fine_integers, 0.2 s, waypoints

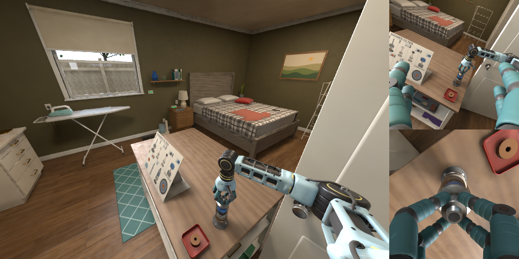R 454 -338 972, 0 0 -100, 37 93 0, 8, tips 19 -12 130, 19 12 130, -19 11 130, -19 -11 130. L 380 182 1380, 41 -87 -27, -83 -48 28, 112, tips 19 66 131, 19 -66 131, -19 -66 131, -19 66 131. Base. Camera 138 -40 1517, 82 -39 -42, -43 -90 0
45418,-33827,97191,-5949,-30844,-38,787,1910,-1177,12957,1857,1231,12952,-1857,1130,13001,-1857,-1139,12996,37956,18224,138028,18444,-8215,11660,11170,1855,6612,13103,1857,-6616,13100,-1857,-6616,13100,-1857,6615,13100,0,0,0

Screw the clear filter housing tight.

45312,-33853,97226,-15187,-27494,-32,0,1815,24,12459,1857,-569,12052,-1857,-870,12001,-1857,770,11997,37928,18215,138029,18433,-8215,11675,11170,1855,6612,13103,1857,-6616,13100,-1857,-6616,13100,-1857,6616,13100,1,3,0
